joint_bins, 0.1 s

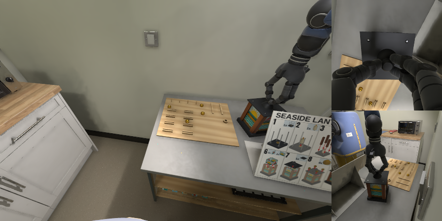R joints 131 37 -133 99 -71 30 -61, 790 -318 218, -2 1 -100, -91 -42 2, 15, tips 0 -21 176, 15 16 178, -15 18 178. Torso joints 590. Base. Camera 136 20 611, 70 24 -68, 32 -95 -1

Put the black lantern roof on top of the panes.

128 128 128 128 128 128 128 0 128 128 128 128 128 128 128 128 128 128 128 128 128
